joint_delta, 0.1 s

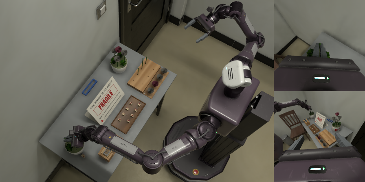R joints -12 67 57 123 -77 42 -101, 397 -267 1142, 41 83 -38, 87 -48 -13, 110. L joints 102 66 -112 69 -40 -19 -61, 679 594 942, 65 40 -65, 52 -85 0, 3. Torso joints 647. Base. Camera 165 786 2565, 19 -37 -91, -84 -53 3

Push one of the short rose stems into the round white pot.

R500500499500501500500500 L486496492496519501504497 B500500500
